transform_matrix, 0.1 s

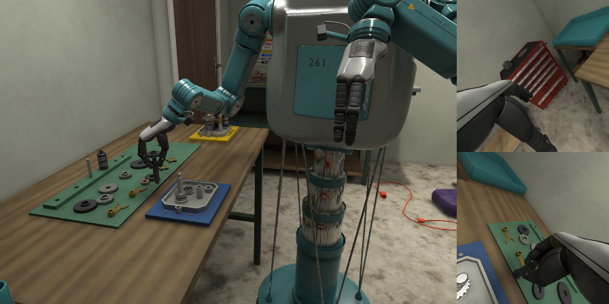R 325 -452 106, 1 -1 -100, 51 -86 2, 9, tips 15 34 124, 24 58 126, 6 58 125. L 468 66 315, 0 0 -100, -100 0 0, 96, tips 15 12 123, 21 -106 124, 4 -106 125. Base. Camera 1014 95 471, -85 -38 -37, -40 91 -2
right matrix: 0.861 0.509 0.009 0.325 0.509 -0.860 -0.014 -0.452 0.001 0.016 -1.000 0.106; gripper: 0.009; thumb: 0.015 0.034 0.124; index: 0.024 0.058 0.126; middle: 0.006 0.058 0.125
left matrix: 0.000 -1.000 0.000 0.468 -1.000 0.000 0.000 0.066 0.000 0.000 -1.000 0.315; gripper: 0.096; thumb: 0.015 0.012 0.123; index: 0.021 -0.106 0.124; middle: 0.004 -0.106 0.125
base: 0.000 0.000 0.000

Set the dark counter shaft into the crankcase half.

right matrix: 0.860 0.510 0.004 0.317 0.510 -0.860 -0.009 -0.430 -0.001 0.010 -1.000 0.106; gripper: 0.000; thumb: 0.016 0.044 0.121; index: 0.023 0.052 0.124; middle: 0.006 0.054 0.123
left matrix: 0.000 -1.000 0.000 0.468 -1.000 0.000 0.000 0.066 0.000 0.000 -1.000 0.316
